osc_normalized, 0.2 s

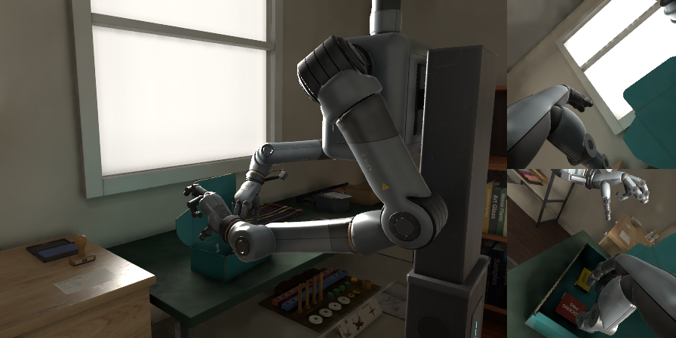R 503 -71 916, 1 0 -100, -5 100 0, 46, tips 17 15 123, 26 78 125, 6 78 124, -13 40 66. L 454 192 1015, 92 -7 -39, -38 4 -92, 96, tips 17 13 122, 29 -104 124, 6 -107 125, -13 -41 67. Base. Camera -291 869 1296, 63 -76 -16, -77 -63 0

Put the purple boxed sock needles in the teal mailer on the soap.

[-0.053, -0.248, 0.106, 0.000, 0.000, 0.000, 0.02, -0.006, -0.010, 0.000, 0.000, 0.000, 0.000, 0.000, 0.000, 0.000, 0.000, 0.000, 0.000, 0.000, 0.000, 0.000, 0.000, 0.000, 0.000, -1.00, 0.000, 0.000, 0.000, 0.000, 0.000, 0.000, 0.000, 0.000, 0.000, 0.000, 0.000, 0.000, 0.000, 0.000, 0.000]
